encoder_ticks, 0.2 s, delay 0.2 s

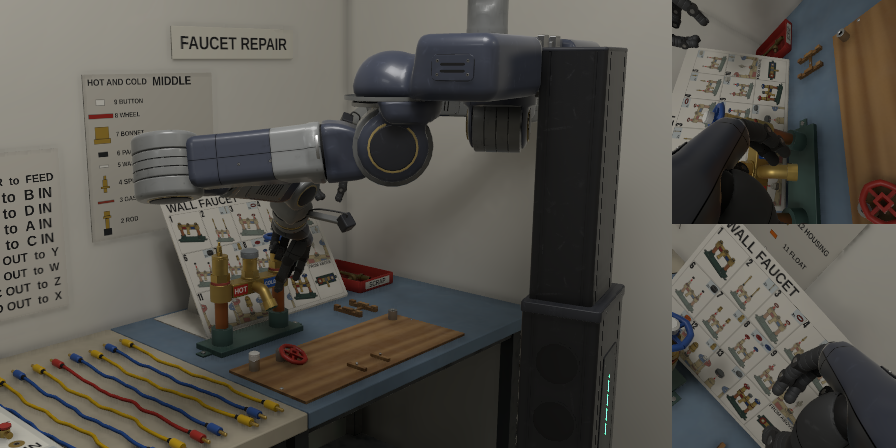R joints 76 95 -87 109 75 -59 37, 491 -304 1090, 0 0 -100, 100 4 0, 30, tips 15 24 124, 24 69 125, 7 69 125, -10 40 66, -22 39 60. L joints 28 83 -107 113 44 -47 24, 417 -26 979, 31 7 -95, -29 96 -2, 66, tips 15 -6 124, 24 -88 125, 6 -87 125, -10 -40 66, -21 -39 60. Torso joints 649. Base. Camera -394 1158 1380, 50 -84 -20, -86 -51 0
2908,3133,1054,3285,2899,1373,2466,30,15,24,124,24,69,125,7,69,125,-10,40,66,-22,39,60,2367,2992,835,3328,2547,1517,2326,66,15,-6,124,24,-88,125,6,-87,125,-10,-40,66,-21,-39,60,649,0,0,2048

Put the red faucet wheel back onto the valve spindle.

2908,3134,1054,3285,2900,1373,2465,30,15,24,124,24,68,125,7,69,125,-10,40,65,-21,40,59,2425,2828,686,3350,2242,1519,2341,67,14,-6,124,24,-88,125,7,-88,125,-10,-40,66,-21,-39,60,649,0,0,2048
